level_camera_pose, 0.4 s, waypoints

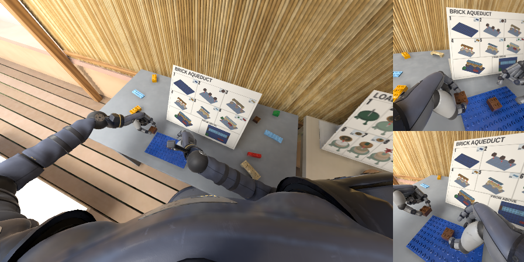R -98 569 268, -61 77 17, 27 0 96, 29, tips 16 17 124, 15 77 125, 6 44 73, -10 42 63, -22 40 57. L -228 574 346, 58 78 -23, -39 1 -92, 15, tips 15 -26 124, 15 -66 125, 6 -45 63, -10 -43 56, -22 -41 51. Base. Head -8 60. Camera 1385, 0 87 50, 100 0 0
R475642317439577517527500596029t500500500i500500500m500500500r500500500l500500500 L443643336558578477461501408015t500500500i500500500m500500500r500500500l500500500 B500500500 E500500

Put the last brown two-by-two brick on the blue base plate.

R497641313432573502503500600029t500499500r500499501 L444652329557579476460501408000t502482495i503518495m500500501
